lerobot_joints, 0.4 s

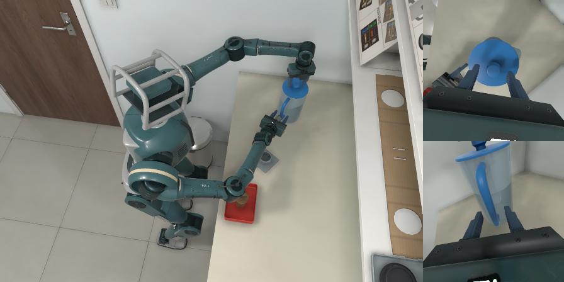R joints 69 -7 -91 61 -142 11 34, 539 279 121, 42 85 -31, 90 -44 -1, 48. L joints 102 39 -93 50 94 -100 -64, 591 377 247, 0 1 -100, 96 26 0, 61. Torso joints 374. Base. Camera 316 -729 1548, -5 50 -86, 99 10 0
{"right_j1.pos": 68.6, "right_j2.pos": -7.2, "right_j3.pos": -91.1, "right_j4.pos": 61.3, "right_j5.pos": -141.6, "right_j6.pos": 11.4, "right_j7.pos": 34.1, "right_grip.pos": 44, "left_j1.pos": 102.4, "left_j2.pos": 39.3, "left_j3.pos": -93.1, "left_j4.pos": 49.7, "left_j5.pos": 93.8, "left_j6.pos": -100.0, "left_j7.pos": -64.3, "left_grip.pos": 55, "t1.pos": 373.8, "forward.pos": 0.0, "left.pos": 0.0, "turn_left.pos": 0.0}

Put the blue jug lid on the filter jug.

{"right_j1.pos": 64.2, "right_j2.pos": 8.1, "right_j3.pos": -83.2, "right_j4.pos": 87.0, "right_j5.pos": -148.6, "right_j6.pos": 23.4, "right_j7.pos": 35.4, "right_grip.pos": 54, "left_j1.pos": 109.5, "left_j2.pos": 46.8, "left_j3.pos": -93.1, "left_j4.pos": 65.8, "left_j5.pos": 97.4, "left_j6.pos": -105.8, "left_j7.pos": -55.1, "left_grip.pos": 74, "t1.pos": 373.9, "forward.pos": 0.0, "left.pos": -0.2, "turn_left.pos": 0.0}
